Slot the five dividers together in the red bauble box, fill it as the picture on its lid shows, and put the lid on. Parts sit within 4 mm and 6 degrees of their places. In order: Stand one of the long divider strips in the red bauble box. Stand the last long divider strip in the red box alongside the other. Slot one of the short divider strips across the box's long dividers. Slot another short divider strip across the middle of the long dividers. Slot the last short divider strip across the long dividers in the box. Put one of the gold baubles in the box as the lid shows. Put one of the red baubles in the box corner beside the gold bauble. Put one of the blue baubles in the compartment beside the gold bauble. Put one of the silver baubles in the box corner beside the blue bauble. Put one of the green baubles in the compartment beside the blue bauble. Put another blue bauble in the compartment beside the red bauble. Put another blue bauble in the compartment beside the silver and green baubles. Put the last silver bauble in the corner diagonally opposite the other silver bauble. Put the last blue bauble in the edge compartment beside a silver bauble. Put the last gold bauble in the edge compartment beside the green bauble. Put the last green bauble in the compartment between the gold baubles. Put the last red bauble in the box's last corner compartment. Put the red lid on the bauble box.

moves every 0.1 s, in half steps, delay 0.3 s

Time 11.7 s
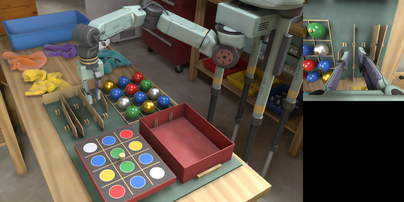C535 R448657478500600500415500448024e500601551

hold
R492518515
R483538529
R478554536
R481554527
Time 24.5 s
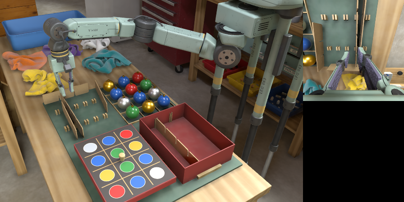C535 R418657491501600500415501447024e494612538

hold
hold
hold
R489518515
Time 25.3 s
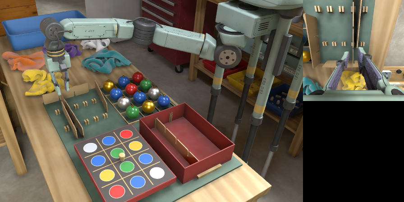C535 R413659494500600500415500447024e494612533

R495546510500500500476
R499528501
R501512499
hold
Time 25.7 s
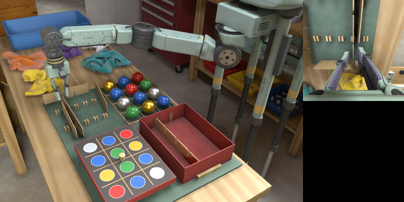C535 R410670499500600500415500447024e493618535

hold
hold
hold
R499468499
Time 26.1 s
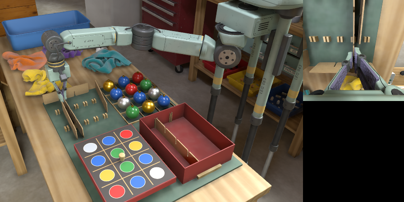C535 R410673499500600500415500447003e493620536

R500436500
R501404499
R510396496
R536404489
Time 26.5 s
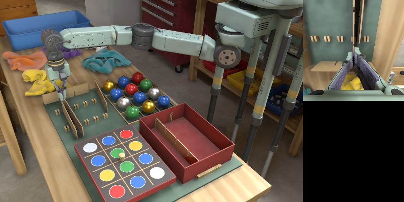C535 R410669499500600500415500447002e493619535

R565426482
R590458478
R608484474
R616500471
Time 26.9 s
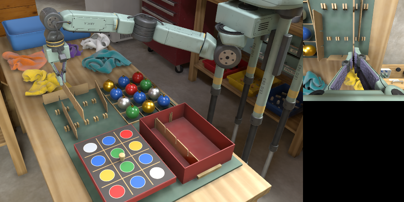C535 R415649498499600500415499447002e494609534

R617502468e520504568
R615502470
R615502470
R615502470
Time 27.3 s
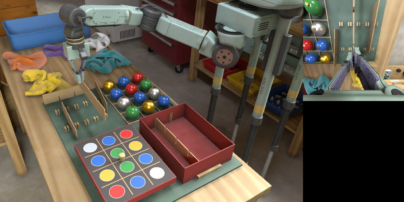C535 R436646492498600501415499447002e499605552

R614502468
R615502467
R612502470
R615502470
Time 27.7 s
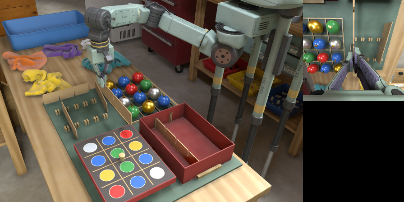C535 R459645486499600500415499447002e503605562

R615502470
R614500468
R614500468
R614502468
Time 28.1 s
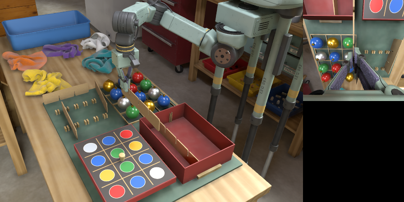C535 R482646480499600500415499447002e505603565

R612504470
R614510468
R609518469
R591526475
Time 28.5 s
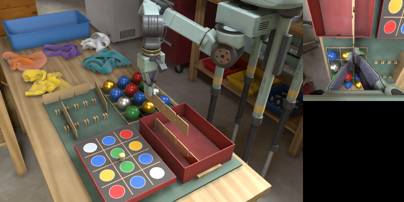C535 R505646474499600500415499447002e506599563

R566528481
R539520489
hold
hold
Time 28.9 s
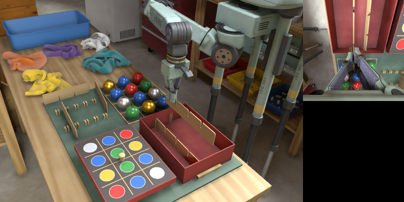C535 R525650468499600500415499447002e504595557

hold
R500502497
R500506497
R500516497
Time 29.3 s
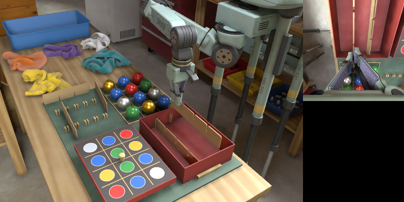C535 R528651467500600500415500447002e504595554

R501524499
R500530500
R500532500
R500534500
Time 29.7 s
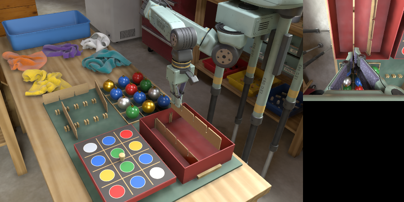C535 R528653467500600500415500447002e503595554

R501538499
R501546499
R501552499
R503560497
